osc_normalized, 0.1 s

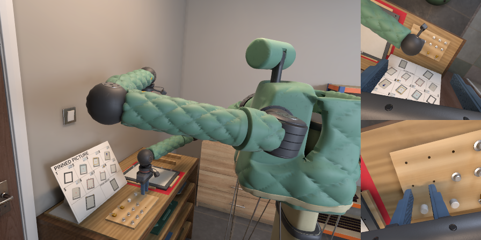R 641 -132 70, -1 0 -100, 20 98 0, 28. L 634 -97 510, 0 0 -100, 0 100 0, 110. Base. Camera 317 983 794, 13 -96 -25, -99 -15 6

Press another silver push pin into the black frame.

[0.029, 0.128, -0.003, 0.000, 0.000, 0.000, 0.49, 0.000, 0.000, 0.000, 0.000, 0.000, 0.000, -1.00, 0.000, 0.000, 0.000]
